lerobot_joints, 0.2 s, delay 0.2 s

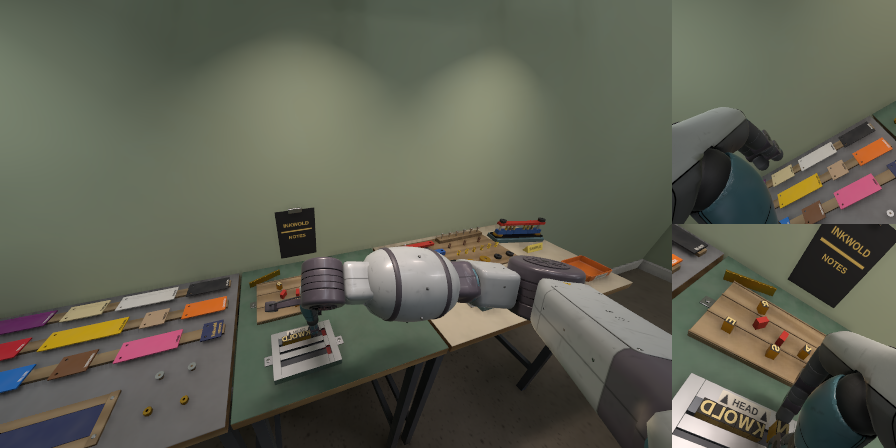R joints 88 47 -75 128 39 -95 84, 609 -118 67, -8 1 -100, 98 -18 -8, 3, tips 21 41 154, 24 75 155, 9 54 86. L joints 122 77 -56 122 87 -97 43, 560 378 478, 0 0 -100, -100 0 0, 119, tips 22 14 152, 30 -130 154, 6 -130 154. Torso joints 461. Camera 211 -32 596, 82 -31 -48, -35 -94 0
{"right_j1.pos": 87.6, "right_j2.pos": 47.5, "right_j3.pos": -75.4, "right_j4.pos": 128.1, "right_j5.pos": 39.5, "right_j6.pos": -94.5, "right_j7.pos": 84.3, "right_grip.pos": 2, "right_thumb_x.pos": 21.3, "right_thumb_y.pos": 41.2, "right_thumb_z.pos": 153.5, "right_index_x.pos": 24.0, "right_index_y.pos": 74.6, "right_index_z.pos": 155.5, "right_middle_x.pos": 8.8, "right_middle_y.pos": 54.0, "right_middle_z.pos": 86.1, "left_j1.pos": 121.7, "left_j2.pos": 76.9, "left_j3.pos": -55.9, "left_j4.pos": 121.9, "left_j5.pos": 86.6, "left_j6.pos": -97.3, "left_j7.pos": 42.7, "left_grip.pos": 100, "left_thumb_x.pos": 21.5, "left_thumb_y.pos": 13.6, "left_thumb_z.pos": 151.9, "left_index_x.pos": 29.9, "left_index_y.pos": -129.6, "left_index_z.pos": 153.6, "left_middle_x.pos": 5.8, "left_middle_y.pos": -130.2, "left_middle_z.pos": 154.5, "t1.pos": 461.0}

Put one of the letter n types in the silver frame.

{"right_j1.pos": 86.7, "right_j2.pos": 47.2, "right_j3.pos": -75.5, "right_j4.pos": 127.6, "right_j5.pos": 38.6, "right_j6.pos": -94.3, "right_j7.pos": 85.3, "right_grip.pos": 0, "right_thumb_x.pos": 22.2, "right_thumb_y.pos": 45.9, "right_thumb_z.pos": 152.6, "right_index_x.pos": 24.7, "right_index_y.pos": 69.6, "right_index_z.pos": 154.2, "right_middle_x.pos": 8.8, "right_middle_y.pos": 54.0, "right_middle_z.pos": 86.0, "left_j1.pos": 121.7, "left_j2.pos": 76.9, "left_j3.pos": -56.0, "left_j4.pos": 121.9, "left_j5.pos": 86.6, "left_j6.pos": -97.3, "left_j7.pos": 42.7, "left_grip.pos": 100, "left_thumb_x.pos": 21.5, "left_thumb_y.pos": 13.6, "left_thumb_z.pos": 151.9, "left_index_x.pos": 29.9, "left_index_y.pos": -129.6, "left_index_z.pos": 153.6, "left_middle_x.pos": 5.8, "left_middle_y.pos": -130.2, "left_middle_z.pos": 154.5, "t1.pos": 461.0}
